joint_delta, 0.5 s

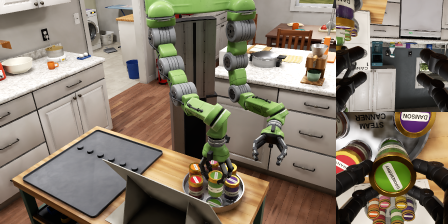R joints -9 46 8 51 132 131 98, 656 -101 150, 0 0 -100, 73 69 0, 44, tips 19 -29 146, 18 31 146, -18 26 146, -18 -24 145. L joints 11 -9 17 94 72 -63 -131, 609 129 163, 78 -53 -34, 56 83 0, 68, tips 18 42 146, 18 -42 147, -18 -42 147, -18 42 146. Torso joints 826. Base. Camera 1492 -383 883, -88 12 -46, 16 99 -5

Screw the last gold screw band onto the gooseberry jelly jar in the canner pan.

R501498503502497505496485t499534485i507455477m507462482r508536483 L558501503499473521514501i500500500m500500500r500500500 B500500500
